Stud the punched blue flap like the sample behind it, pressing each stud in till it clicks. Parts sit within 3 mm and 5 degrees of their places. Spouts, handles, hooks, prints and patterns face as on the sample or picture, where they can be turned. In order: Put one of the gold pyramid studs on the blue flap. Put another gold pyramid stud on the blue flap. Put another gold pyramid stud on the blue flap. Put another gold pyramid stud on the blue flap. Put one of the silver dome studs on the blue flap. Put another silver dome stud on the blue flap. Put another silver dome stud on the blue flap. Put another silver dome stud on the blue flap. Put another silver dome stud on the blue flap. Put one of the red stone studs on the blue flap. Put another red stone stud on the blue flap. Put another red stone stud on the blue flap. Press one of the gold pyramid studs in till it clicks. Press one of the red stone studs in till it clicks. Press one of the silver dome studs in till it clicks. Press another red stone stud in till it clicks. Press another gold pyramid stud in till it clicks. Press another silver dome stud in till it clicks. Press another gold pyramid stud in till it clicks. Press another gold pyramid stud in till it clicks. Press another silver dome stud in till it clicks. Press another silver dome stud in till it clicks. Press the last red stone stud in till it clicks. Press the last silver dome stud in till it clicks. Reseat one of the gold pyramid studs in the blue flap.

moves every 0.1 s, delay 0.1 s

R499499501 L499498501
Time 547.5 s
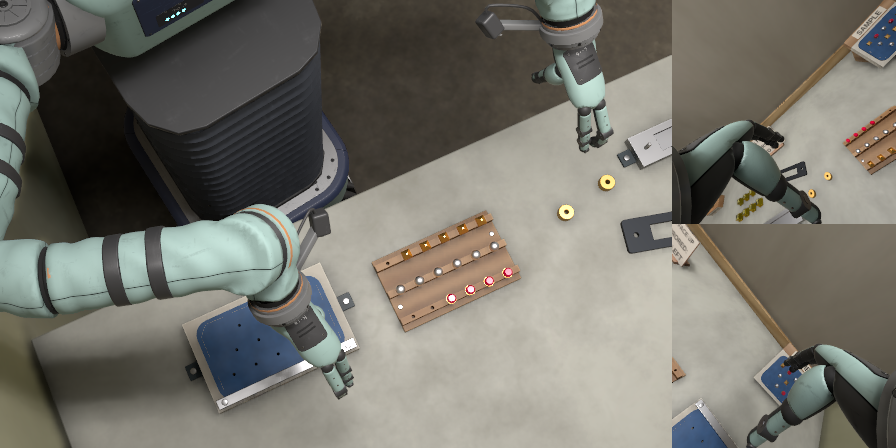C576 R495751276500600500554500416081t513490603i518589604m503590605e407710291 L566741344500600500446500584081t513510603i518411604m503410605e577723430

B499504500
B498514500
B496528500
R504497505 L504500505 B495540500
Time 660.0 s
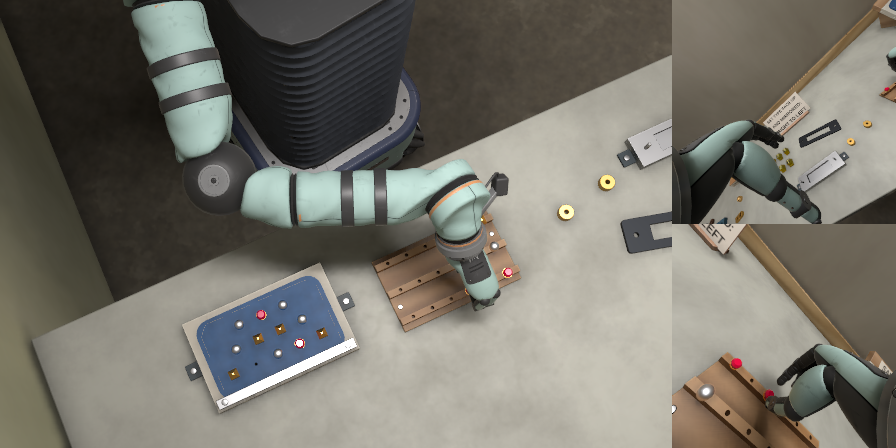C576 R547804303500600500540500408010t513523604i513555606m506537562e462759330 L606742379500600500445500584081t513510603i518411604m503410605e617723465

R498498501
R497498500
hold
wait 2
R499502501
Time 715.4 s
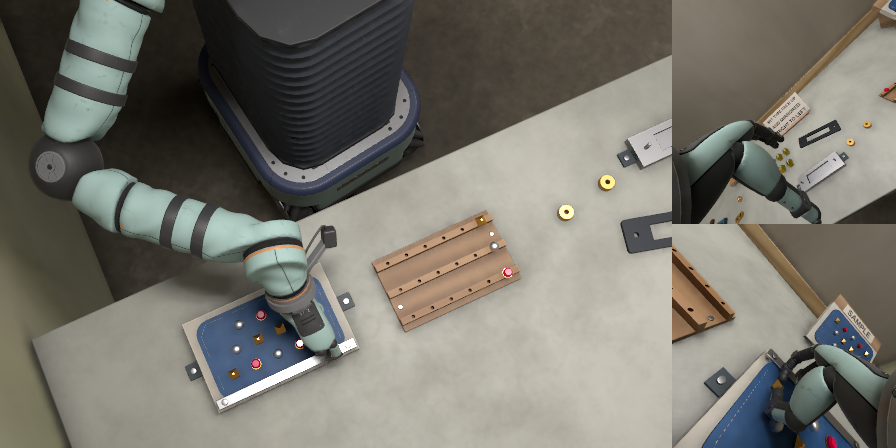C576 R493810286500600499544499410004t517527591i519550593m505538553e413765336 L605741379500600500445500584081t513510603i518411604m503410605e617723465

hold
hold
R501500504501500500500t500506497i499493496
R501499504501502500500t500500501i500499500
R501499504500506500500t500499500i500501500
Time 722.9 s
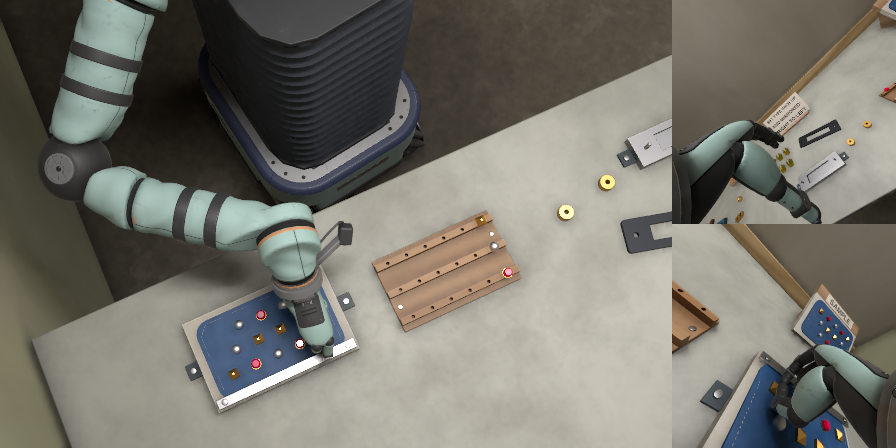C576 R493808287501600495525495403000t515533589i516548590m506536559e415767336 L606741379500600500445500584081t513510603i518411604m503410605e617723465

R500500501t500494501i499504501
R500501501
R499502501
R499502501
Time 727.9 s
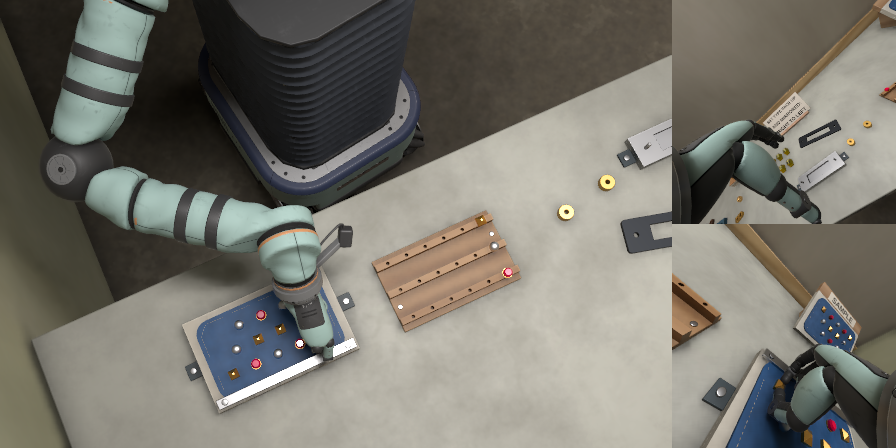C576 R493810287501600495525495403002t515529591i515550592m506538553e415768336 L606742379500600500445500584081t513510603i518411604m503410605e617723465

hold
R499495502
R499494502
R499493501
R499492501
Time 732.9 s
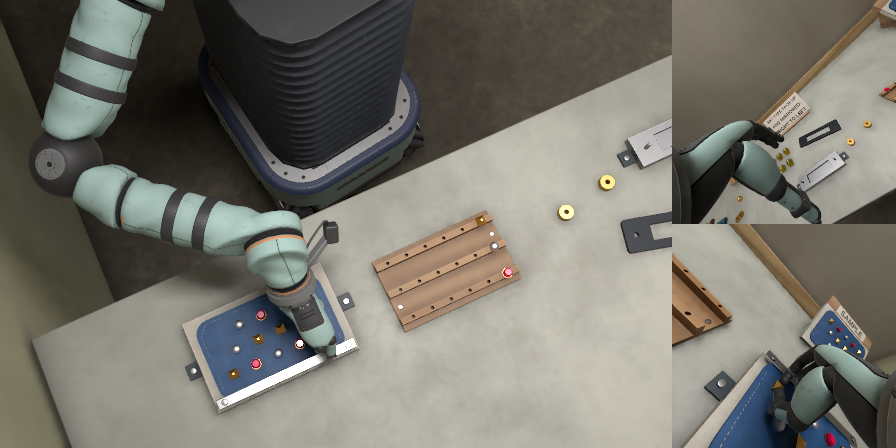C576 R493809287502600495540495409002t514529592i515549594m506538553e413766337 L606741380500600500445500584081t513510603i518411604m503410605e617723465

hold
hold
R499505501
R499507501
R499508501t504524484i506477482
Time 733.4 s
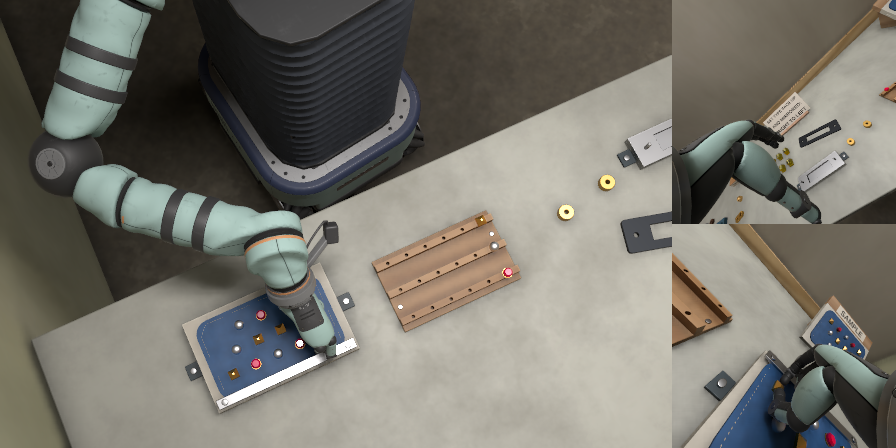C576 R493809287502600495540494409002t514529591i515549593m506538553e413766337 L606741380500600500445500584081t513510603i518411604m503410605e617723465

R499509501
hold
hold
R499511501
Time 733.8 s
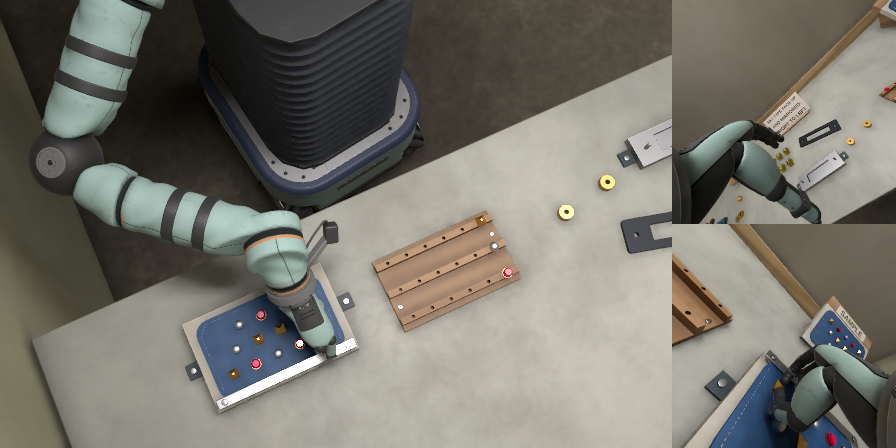C576 R493810287503600495540494409002t514529591i515549593m506538553e413766337 L606741380500600500445500584081t513510603i518411604m503410605e617723465

R499512501
R499513501
R499514501
hold
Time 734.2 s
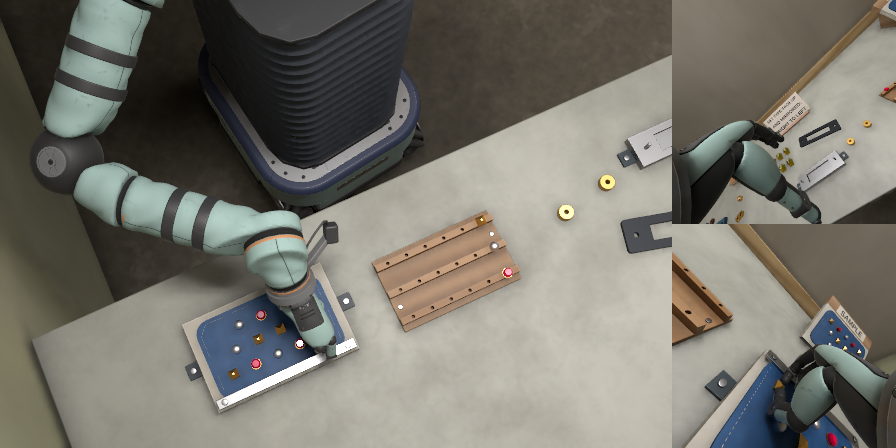C576 R493810287503600494540494409003t514529590i515550593m506538553e413767337 L606741380500600500445500584081t513510603i518411604m503410605e618723465

hold
R499510501t503519490i504481488
R499507501t501507497i501493497
R499504501t500499500i500500501
R499501502i500501500
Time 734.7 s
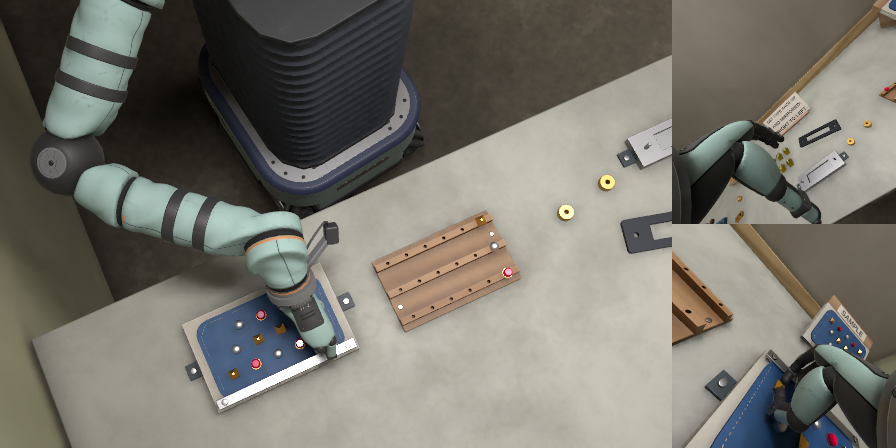C576 R493810287502600495540494409003t514528590i515550592m506538553e413767337 L606742379500600500445500584081t513510603i518411604m503410605e618723465

R499499502t500498500i500502500
R499497502t500497500i500503500
R499496501t500495501i499505501
R499494501t500497500i499505500m500500501
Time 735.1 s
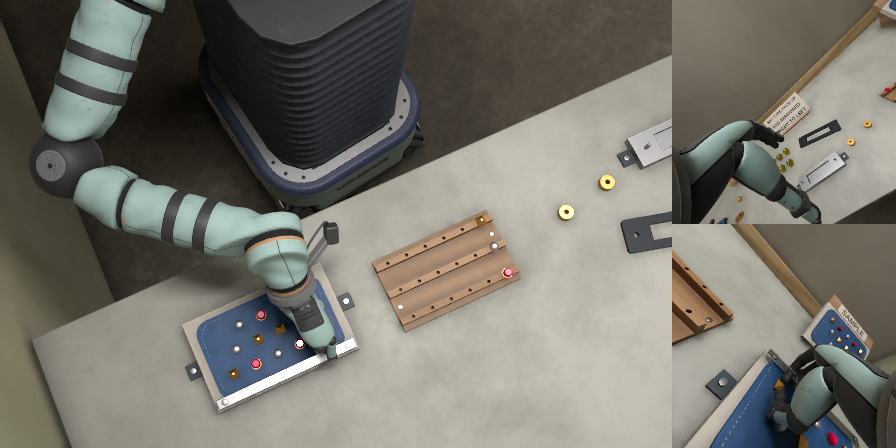C576 R493810287502600496540495409006t514526590i515552592m506538553e413766337 L606741379500600500445500584081t513510603i518411604m503410605e617723465

R499489501m500499505
R500483501t500498500i500503499m500500505
R500476501t499493501i499507500m500500505
R500469501t499488502i499512500m500500505
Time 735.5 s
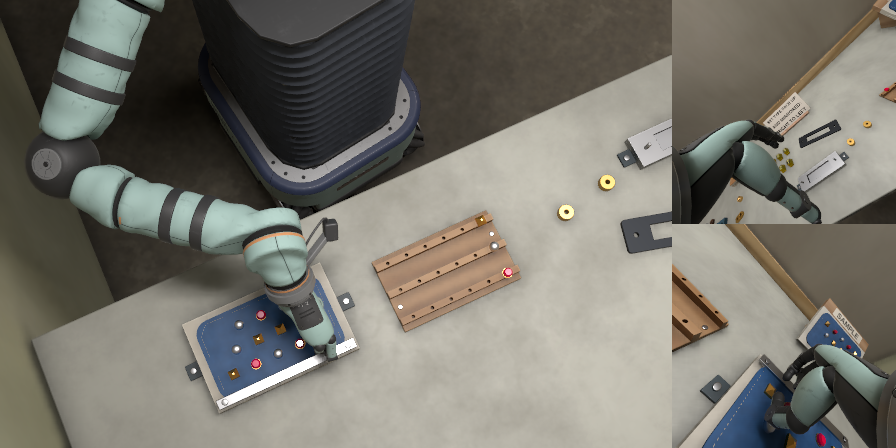C576 R493805287502600495540495409012t514523590i514557592m506537557e412764336 L606741379500600500445500584081t513510603i518411604m503410605e617723465

R499459505t499486504i499515504
R498451511t499484509i499517511
R497459525t500484512i500517512
R496471537t501482508i500515506
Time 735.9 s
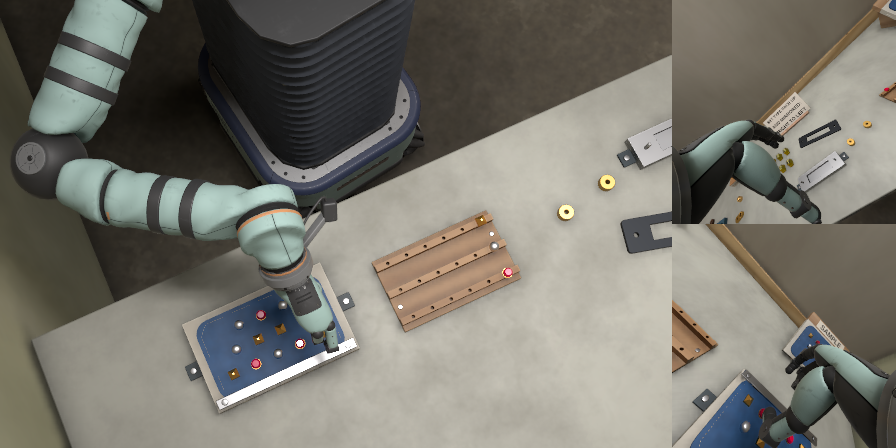C576 R493787290502600495540495409039t513506598i512577600m506537562e411756334 L606741379500600500445500584081t513510603i518411604m503410605e617723465

R496484537
R497494531t500494500
R498499521t499497500
R499500511i500501500
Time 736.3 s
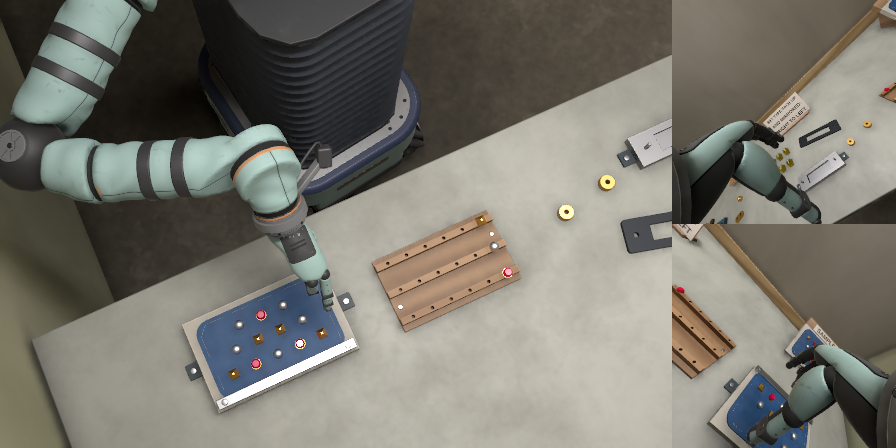C576 R491781305502600495540494409059t514491603i513588604m506537562e407750334 L606741379500600500445500584081t513510603i518411604m503410605e617723465

R499499505
hold
hold
R500499501
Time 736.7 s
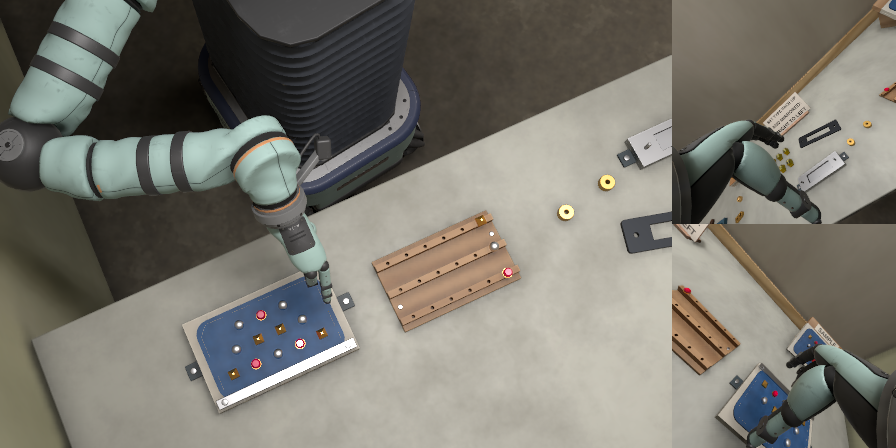C576 R491781306502600495540495409061t513490603i513589604m506537562e406749334 L606741379500600500445500584081t513510603i518411604m503410605e617723465

hold
hold
hold
R500499501
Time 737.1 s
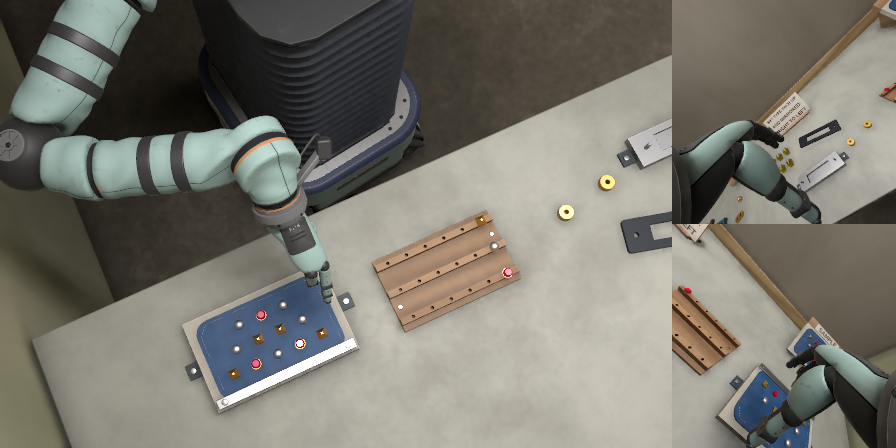C576 R491781306502600495540495409061t513490603i513589604m506537562e406749334 L606741379500600500445500584081t513510603i518411604m503410605e617723465

hold
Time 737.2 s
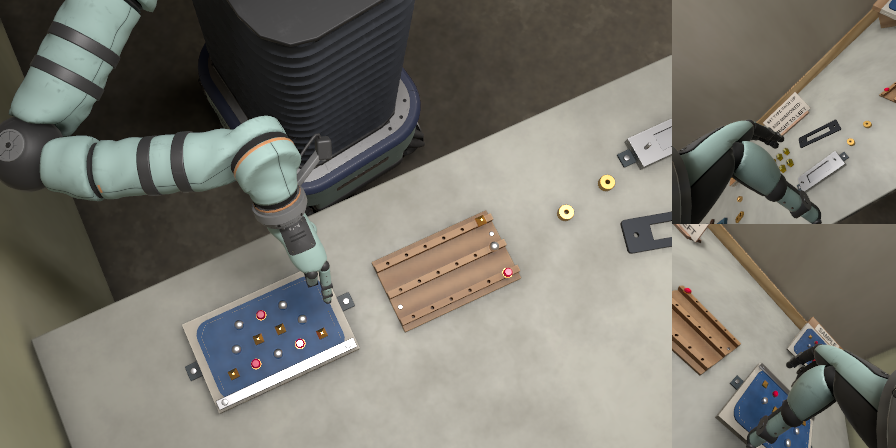C576 R491781306502600496540495409061t513490603i513589604m506537562e406749334 L606741379500600500445500584081t513510603i518411604m503410605e617723465

hold
hold
hold
hold
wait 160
done
